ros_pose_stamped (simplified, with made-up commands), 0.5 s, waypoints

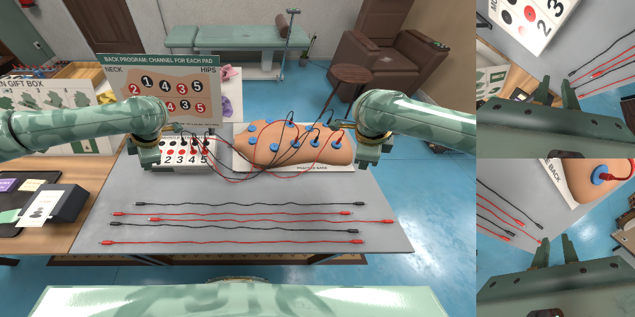R 439 -371 177, 5 -40 -92, 89 -40 22, 24. L 448 282 158, 5 40 -92, -88 -42 -23, 24. Base. Head 0 53. Camera 131 0 593, 61 0 -80, 0 -100 0
right_pose: {position: {x: 0.4388, y: -0.3713, z: 0.1770}, orientation: {x: 0.833, y: 0.514, z: -0.087, w: 0.185}}
right_gripper: {position: 0.0244}
left_pose: {position: {x: 0.4481, y: 0.2825, z: 0.1581}, orientation: {x: -0.838, y: 0.506, z: 0.083, w: 0.188}}
left_gripper: {position: 0.0240}
base: {forward: 0.0000, left: 0.0000, turn_left: 0.000}
head: {pan: 0.001, tilt: 0.919}

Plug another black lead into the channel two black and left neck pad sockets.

right_pose: {position: {x: 0.3947, y: -0.3789, z: 0.0868}, orientation: {x: 0.670, y: 0.614, z: -0.287, w: 0.302}}
left_pose: {position: {x: 0.3963, y: 0.2948, z: 0.0842}, orientation: {x: -0.674, y: 0.608, z: 0.286, w: 0.307}}
base: {forward: -0.0001, left: 0.0000, turn_left: 0.000}
